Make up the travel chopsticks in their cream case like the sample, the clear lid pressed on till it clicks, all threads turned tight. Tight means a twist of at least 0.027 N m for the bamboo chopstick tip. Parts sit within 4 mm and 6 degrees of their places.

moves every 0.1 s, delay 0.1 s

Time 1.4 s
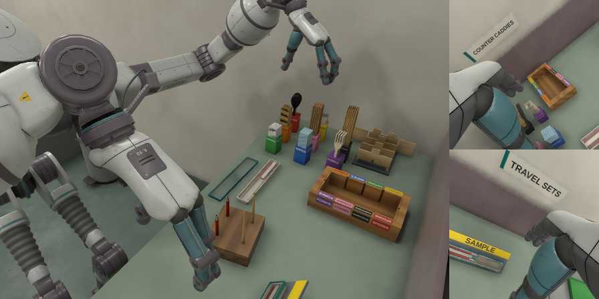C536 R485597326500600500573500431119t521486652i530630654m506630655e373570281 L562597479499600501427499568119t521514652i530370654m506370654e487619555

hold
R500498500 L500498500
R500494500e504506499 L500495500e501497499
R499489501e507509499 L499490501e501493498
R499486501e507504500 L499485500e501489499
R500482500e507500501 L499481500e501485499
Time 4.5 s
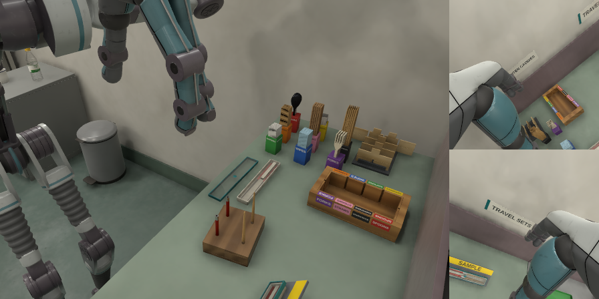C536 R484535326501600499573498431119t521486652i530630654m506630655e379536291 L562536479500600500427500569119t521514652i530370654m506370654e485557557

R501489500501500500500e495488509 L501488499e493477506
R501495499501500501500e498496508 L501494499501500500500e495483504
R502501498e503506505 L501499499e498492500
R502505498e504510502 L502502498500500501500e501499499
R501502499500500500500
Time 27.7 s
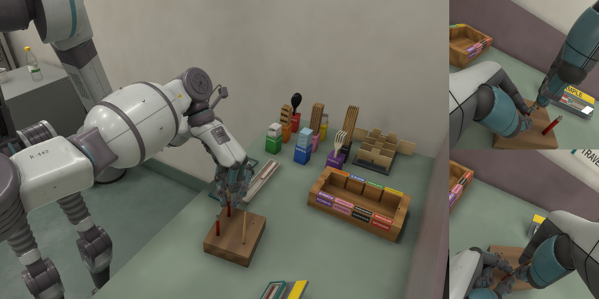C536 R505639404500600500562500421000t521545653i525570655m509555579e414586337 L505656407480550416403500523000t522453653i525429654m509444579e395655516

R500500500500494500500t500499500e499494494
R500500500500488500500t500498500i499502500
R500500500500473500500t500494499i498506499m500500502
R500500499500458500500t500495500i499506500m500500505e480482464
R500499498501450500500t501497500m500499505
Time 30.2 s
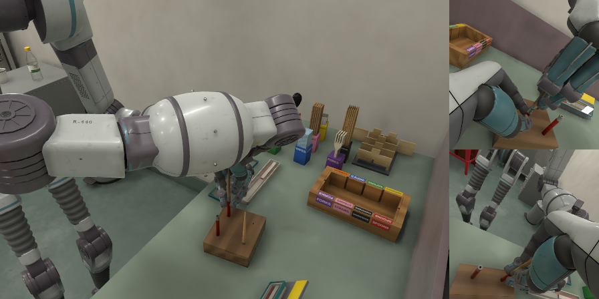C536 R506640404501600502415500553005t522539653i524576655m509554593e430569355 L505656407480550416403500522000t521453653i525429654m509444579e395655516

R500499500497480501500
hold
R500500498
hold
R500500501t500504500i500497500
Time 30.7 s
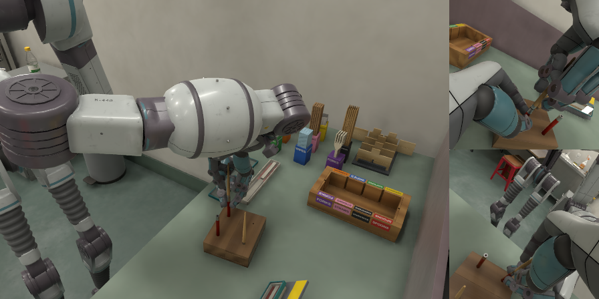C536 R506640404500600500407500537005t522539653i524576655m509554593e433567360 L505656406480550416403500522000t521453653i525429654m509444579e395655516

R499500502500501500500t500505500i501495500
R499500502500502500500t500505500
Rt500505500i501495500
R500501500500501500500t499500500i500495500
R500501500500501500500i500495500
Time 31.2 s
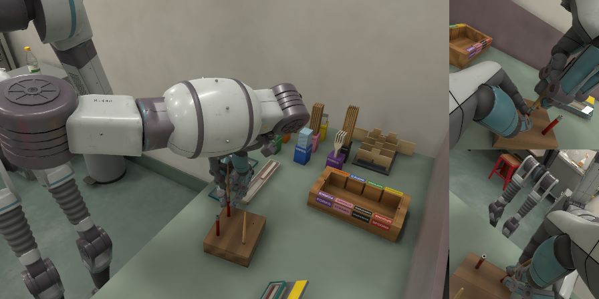C536 R505640405500600500408500539000t522544654i525570655m509554593e432567359 L505656407480550416403500523000t521453653i525430654m509444579e395655516

R500500500500502500500t500503499i500498499
R500500499500503500500t501509498i501495498m500500498
R500500499500506500500t502514496i502492496m500499496
R500500499500511500500t502513496i502490496
R500500499500523500500i502489496m500500496e491505480
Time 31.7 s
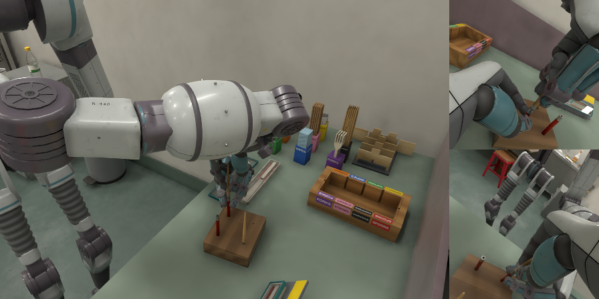C536 R505640405500600499412500548000t521546653i525569655m509553589e431568357 L505656407480550416403500523000t521453653i525430654m509444579e395655516

R501500499500538500500m500500496
R501500498501548500500m500500496e473513452
R500500498502551499500m500500496
R500499498501551499500e463511446
R500499499501550499500m500500496
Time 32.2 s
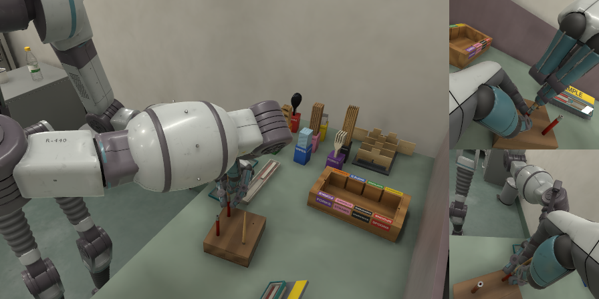C536 R506640404499600498478502597000t521547653i525569655m509554583e417573334 L505656406480550416403500523000t521453653i525429654m509444579e395655516

R500499499502547499500e466500457
R500499499502542499500e472488463
R500499499501538499500m500501498e479480470 Lt502489496
R499500500501535499500
R499499500501533498500
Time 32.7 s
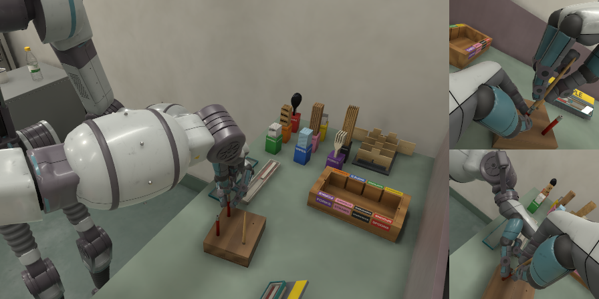C536 R506640404498600499552502585000t521546653i525569655m509554580e405567317 L505656407480550416403500523000t522453653i525429654m509444579e395655516

R499499500501531498500m500502499e488496487
R499499500501530499500e490506492
R499501500500530500500
R500500499499531500500
R500500500499532499500
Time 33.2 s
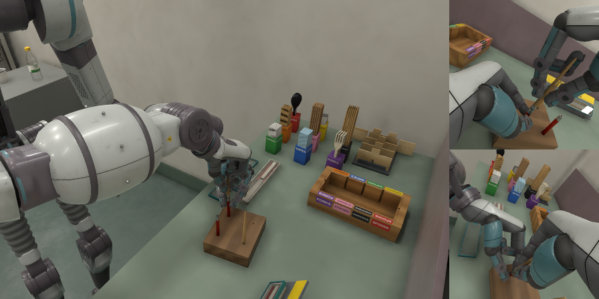C536 R506640404498600500590501543000t521547653i525569655m509556579e401568313 L505656406480550416403500523000t522453653i525430654m509444579e395655516

R500500500499535499500
R499500500499540499500
R499500500499545500500e514520522
R500500501499548500500
R500500501498550500500e526518539
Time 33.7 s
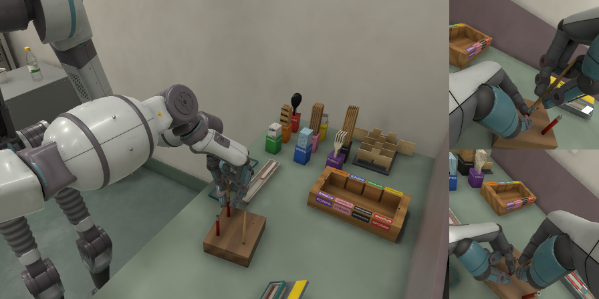C536 R505640403499600502595501468000t521546653i525569655m509556579e406579322 L505656406480550416403500522000t522453653i525430654m509444579e395655516

R500500501498552500500
R500499501497541500500t501506498i500494498
R499501501497521501500t500501500i500501500e514506523
Rt500499500
hold
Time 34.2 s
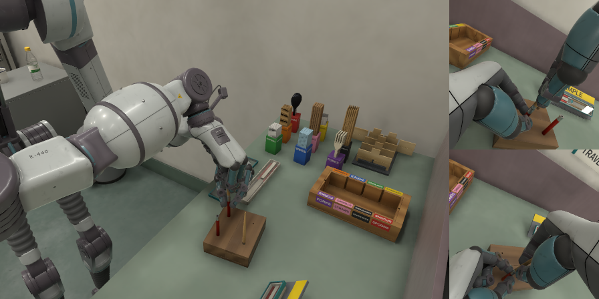C536 R505640404500600500562500421000t521545653i525570655m509556579e414585337 L505656407480550416403500523000t522453653i525430654m509444579e395655516

R499500500500496500500t500499500i500501500
R500500501500490500500
R501500500500478500500t500496500i499505500
R501500499500463500500e483483467
R500499499500452500500m500500501
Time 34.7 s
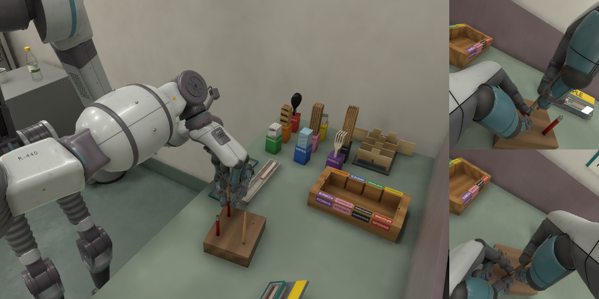C536 R506640404499600499584500446003t521541653i524574655m509556579e410581329 L506656407480550416403500522000t522453653i525430654m509444579e395655516

R499499499501448500500m500501504e475478461
R500499499502450500500m500498508
R501498500502455500500m500496507e484478476
R501500501502459500500i499501500m500499507e491476484
R501500500502464500500m500502505e499470490 Lt503489497
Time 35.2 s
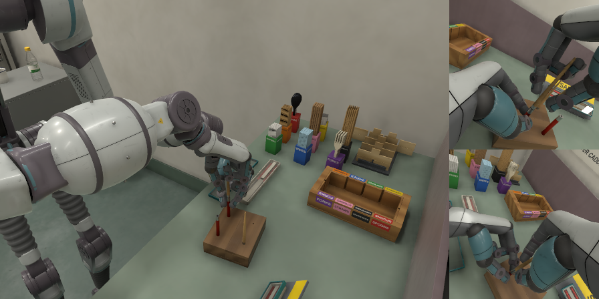C536 R505640404499600498595501530004t521540653i524576655m509553587e402568315 L505656407480550416403500522000t522453653i525430654m509444579e395655516

R501499499502468500500m500502504
R501499499502470500500
R501499499502471500500m499499502
R501499500501471500500
R501500501501470501500m500499502
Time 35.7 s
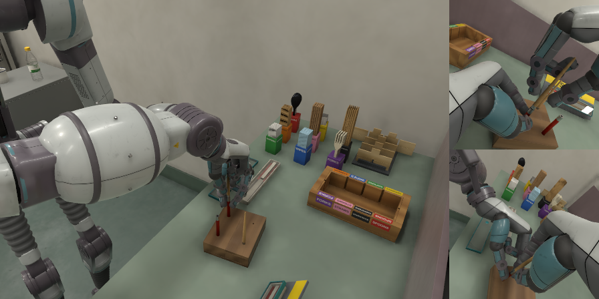C536 R506640404500600499563501577005t521540653i524576655m508555592e404564315 L505656407480550416403500522000t522453653i525430654m509444579e395655516

R501500501501469501500m500500501e507530516
R500500501500466501500
R500501500500462501500
R501499501500457501500
R500501502499452501500
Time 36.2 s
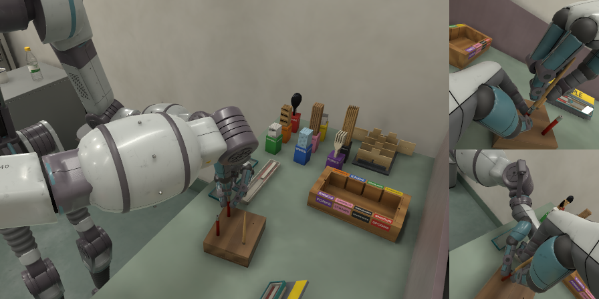C536 R506640404500600500500500600005t521540653i524577655m508554593e412575327 L505656406480551416403500522000t522453653i525430654m509444579e395655516

R500501503499449501500e537492550
R500500502499448501500
R499499501499448501500e535483555
R499500501498448501500
R500499501498458500500
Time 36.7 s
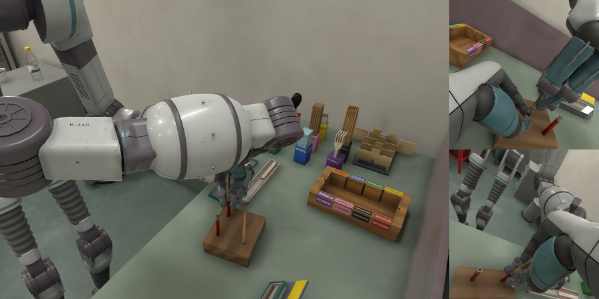C536 R506640404500600502418499557005t521540653i524577655m508554593e429569353 L506656407480550416403500522000t522453653i525430654m509444579e395655516

R499500501498478501500
hold
hold
hold
hold
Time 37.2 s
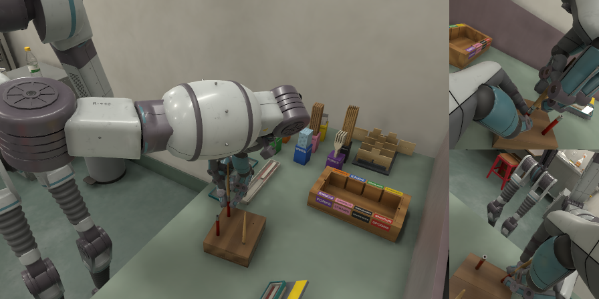C536 R505640404499600500408499540005t521540653i524577655m508554593e432568359 L505656406480550416403500522000t522453653i525430654m509444579e395655516

hold
R501500501
hold
hold
R499500501t500501500i500499500
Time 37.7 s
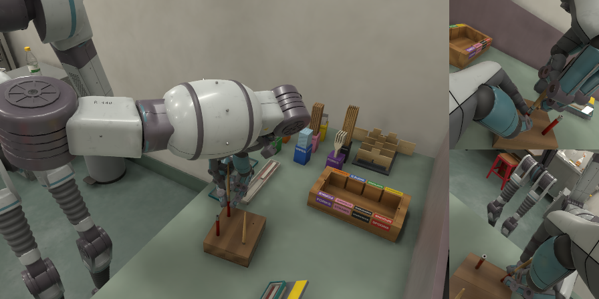C536 R506640404499600500409499540005t521540653i524577655m508554593e432568360 L505656407480550416403500522000t522453653i525430654m509444579e395655516

R499500502500501500500t500505500i501495500
hold
R500501500500501500500t500505500i501495500
R500501500500502500500t500499500i500495500
Ri500495500
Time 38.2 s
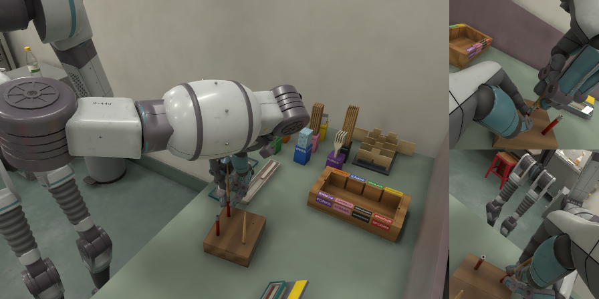C536 R505640405499600500409500542000t521544653i524571655m508554593e432568359 L505656407480550416403500523000t522454653i525430654m509444579e395655516

R500500499500502500500i500495500
R500500499500504500500t500505499i500498499
R500500499500508500500t501510498i501495498m500500497e497499492
R500500499500515500500t501513496i501492496m500499496
R501500499500530500500i502490496
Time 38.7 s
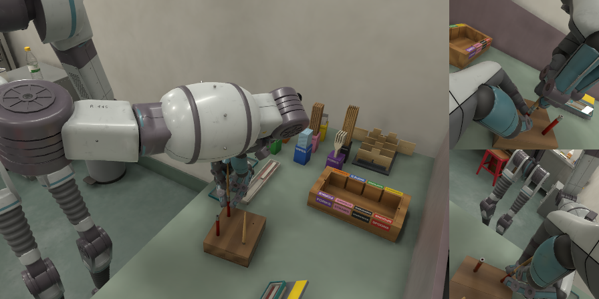C536 R505640405499600499416500554000t521546653i525568655m508554591e430568356 L505656407480550416403500523000t522454653i525430654m509444579e395655516

R501500499500544499500t502511497i502489496m500500496e476512456
R500500498501550499500m500500496
R500499498501551499500m500500496e465511446
R500499499502550499500m501500496
R500498499502549499500e464503454
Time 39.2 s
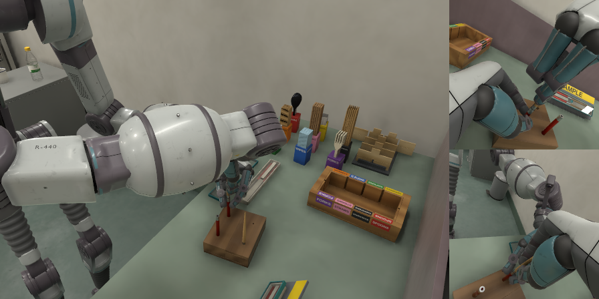C536 R506640404499600498489502599000t520546653i525568655m509554585e415574331 L505656406480550416403500523000t522454653i525430654m509444579e395655516

R500499500502545499500m500500496e470490461
R500499500502539499500e478481468
R499500500501536499500m500501497
R499500500501533499500
R499498500501531498500e486498486
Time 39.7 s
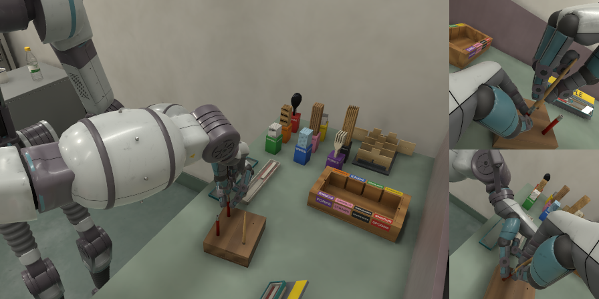C536 R506640404499600499558502581000t520546653i525568655m509555580e405565316 L505656407480550416403500523000t522454653i525430654m509444579e395655516

R499499500501530499500t504510496m500501499
R499501500500530499500e493505495
R500499500499531499500
R500500501500532500500
R500500501500534499500
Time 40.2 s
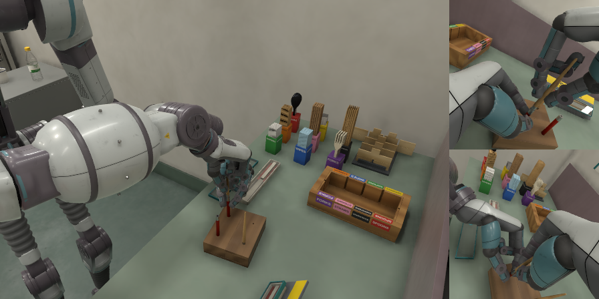C536 R506640404499600500593501536000t521546652i525568655m509556579e401569314 L505656407480550416403500523000t522454653i525430654m509444579e395655516

R499500500499538499500
R499499500499543500500e512519519
R500499501499547500500
R500500502498549500500e525518536
R500500502498551500500
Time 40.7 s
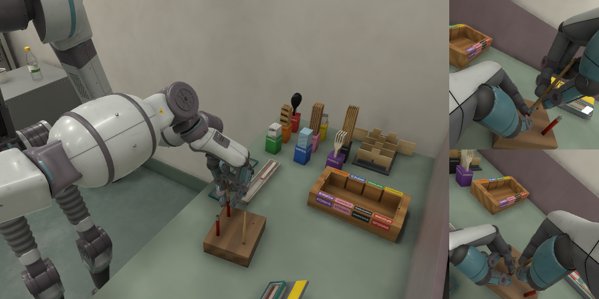C536 R505640404499600502590502457000t521546652i525568655m509556579e407581325 L505656407480551416403500523000t522454653i525430654m509444579e395655516

R500499501498547500500t502508498i501493497e526517543
R499500501498529500500t501502499i500498499
R500499501497511500500t500499500i500501500
R500499500498502501500
R500499500499498501500i500501500
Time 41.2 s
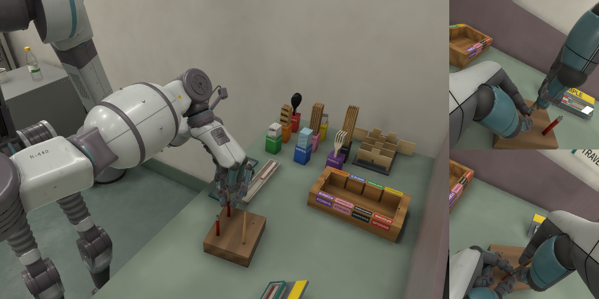C536 R505640404500600500562500422000t520544653i525570655m509556579e414586337 L505656407480550416403500522000t522454653i525430654m509444579e395655516

R500499500500492500500t500499500i500501500
R500500500500484500500t500497500i499503500
R500500500500469500500t500496500i499504500e485486472
R500500499500456500500m500500501
R500499498501450500500t501499500i500504500m500498505e475478460
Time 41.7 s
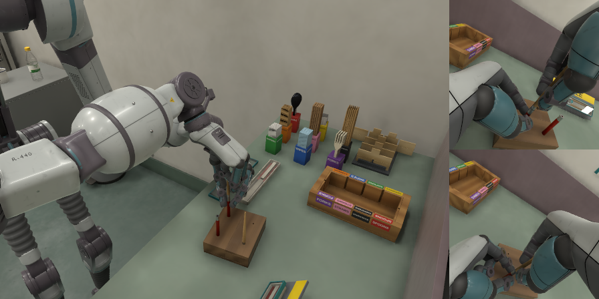C536 R506640404499600498590500456004t520540653i524573655m509556579e409580327 L506656407480550416403500523000t522454653i525430654m509444579e395655516

R500500499502449500500m500496507
R500499499502453500500i500502500m500499508e482479472
R501499500502458500500
R501499500502462500500t500500501m500502504e496471487
R501499500502467500500t500499501m500500503e501471493
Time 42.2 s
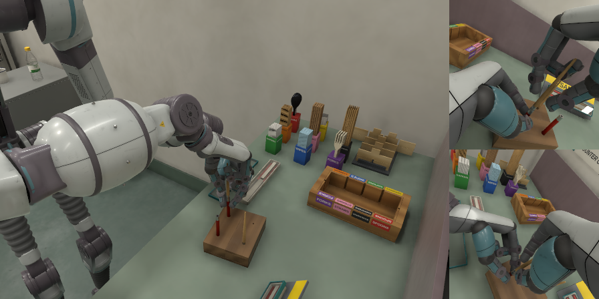C536 R505640404499600498593502538004t521540653i524576655m509554589e402567314 L505656407480550416403500522000t522454653i525430654m509444579e395655516

R501499499502470500500m499500503
R501501500502471500500m499500503
R502499499501471500500
R501499499501471500500
R501500500501471500500e505526513
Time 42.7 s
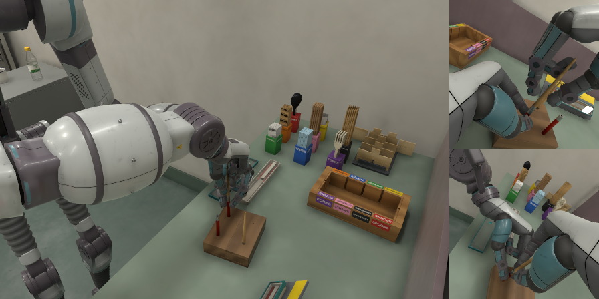C536 R506640404500600499559501581005t521540653i524576655m508554593e404565315 L505656407480550416403500522000t522454653i525430654m509444579e395655516

R500500501501468501500e509531519
R500501501500464501500
R500501501500461501500
R501500501499456501500
R500500502499452501500e536494546
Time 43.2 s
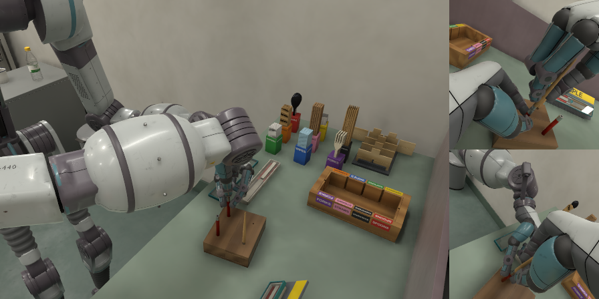C536 R506640404500600500493500600005t521539653i524576655m508554593e413575329 L505656406480551416403500522000t522454653i525430654m509444579e395655516

R500500502499449501500
R500500501498448500500e536485554
R499501502498449501500
R499499501498451501500e528483550
R499500500498468501500
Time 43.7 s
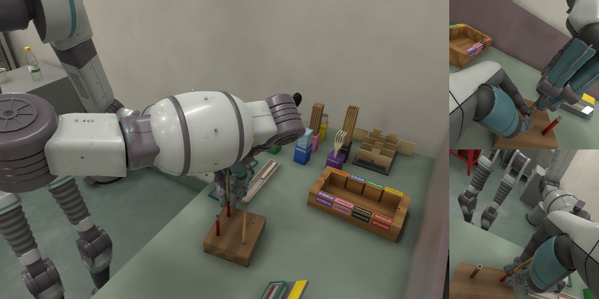C536 R505640405500600502415499552005t521539653i524576655m508554593e430569355 L505656407480550416403500522000t522454653i525430654m509444579e395655516

R500500499497488501500
hold
R500499499499500500500
Rt500502500
R499500500t500506500i500496500
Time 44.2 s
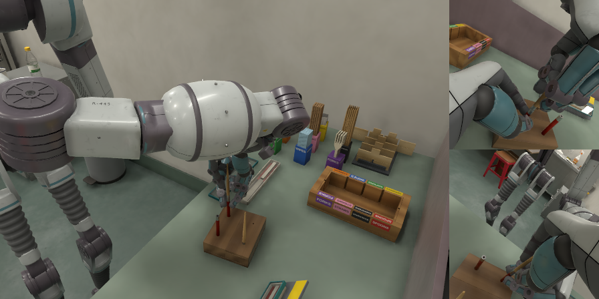C536 R505640405500600500410500543005t521540653i524576655m508554593e432568359 L505656406480550416403500522000t522454653i525430654m509444579e395655516

R499500500499501500500
R499500500t500506500i500496500
R499500500500502500500t500501499i500496500
Rt500500499i500496500
R500500500500501500500i500495500
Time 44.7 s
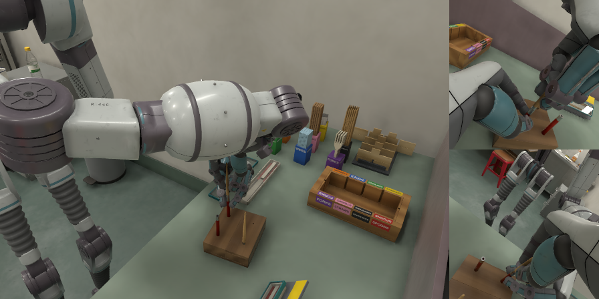C536 R505640405500600500411500545000t521544653i524570655m508554593e431568358 L505656407480550416403500523000t522454653i525430654m509444579e395655516

R501500500500502500500i500495500
R501500499500503500500i500499500
R501500499500508500500t501506499i501495498m500500499
R501500499500515500500t502511497i502491496m501499496
R500500499500528500500t502512497i502489496e486507473
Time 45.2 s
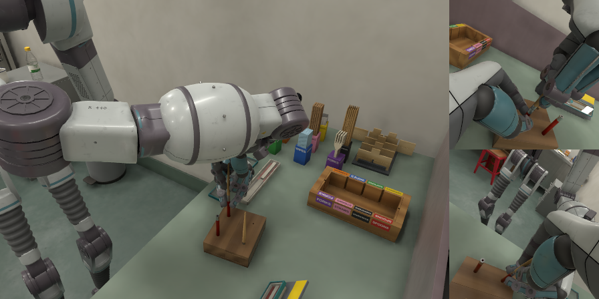C536 R505640405500600499417500556000t521545653i525568655m508554591e430569355 L505656407480550416403500522000t522454653i525430654m509444579e395655516

R500500499501542500500m500500496
R500500498501549499500t502511497m500500496e469512449
R500500497501551499500m500500496
R500498498501550499500i502489496m500500496e464507450
R500500500502549499500
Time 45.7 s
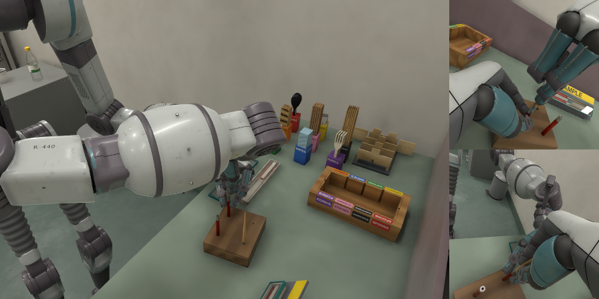C536 R506640404499600498489502599000t520546653i525568655m509554585e415574331 L505656406480550416403500523000t522454653i525430654m509444579e395655516

R500499500502544499500m500500496e471492460
R500499499502538499500e478482468
R500499499501535499500
R499500500501533499500t504511497m500501498
R499500500501531499500e487495486
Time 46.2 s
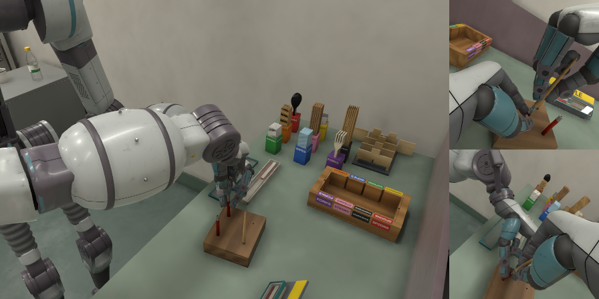C536 R506640404498600499558502581000t520546653i526567655m509554580e404566316 L505656407480550416403500523000t522454653i525430654m509444579e395655516

R499499499500531499500e488503490
R499500500500531499500m500501499
R500500500500531499500
R500500500499531499500
R499500500499534499500
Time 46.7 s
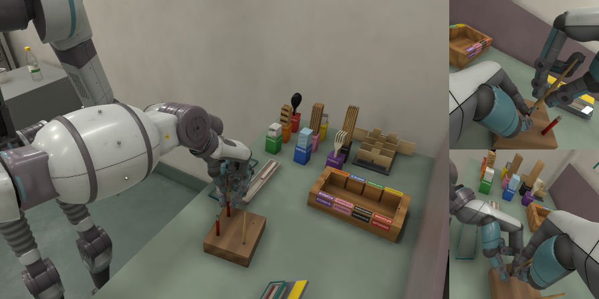C536 R506640403499600500593501536000t520546653i526568655m509556579e401569314 L505656407480550416403500523000t522454653i525430654m509444579e395655516

R499500500499539499500
R500500500499543500500t505511497e513520519
R500500500499547500500
R500500501498549500500e524519536 Lt501488496
R500500501498551500500e527517542
